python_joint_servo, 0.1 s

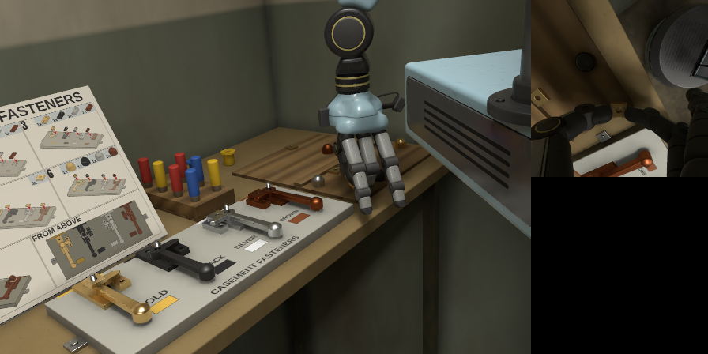R joints -6 45 23 126 -54 20 -116, 512 219 32, -1 0 -100, -98 -18 1, 16, tips 0 -22 158, 30 107 170, 0 17 161, -30 105 171. Torso joints 620. Base. Camera -372 403 401, 94 -1 -35, -6 -99 -11
arm.servo_j([-0.096, 0.787, 0.403, 2.197, -0.939, 0.343, -2.025])
arm.gripper.move(0.016)
arm.move_thumb(0.000, -0.022, 0.158)
arm.move_index(0.030, 0.107, 0.170)
arm.move_middle(0.000, 0.017, 0.161)
arm.move_ring(-0.030, 0.105, 0.171)
torso.move(0.620)
base.move(0.000, 0.000, 0.000)

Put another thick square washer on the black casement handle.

arm.servo_j([-0.080, 0.777, 0.421, 2.200, -0.926, 0.358, -2.039])
arm.gripper.move(0.002)
arm.move_thumb(0.000, -0.015, 0.155)
arm.move_index(0.030, 0.100, 0.174)
arm.move_middle(0.000, 0.007, 0.156)
arm.move_ring(-0.030, 0.097, 0.175)
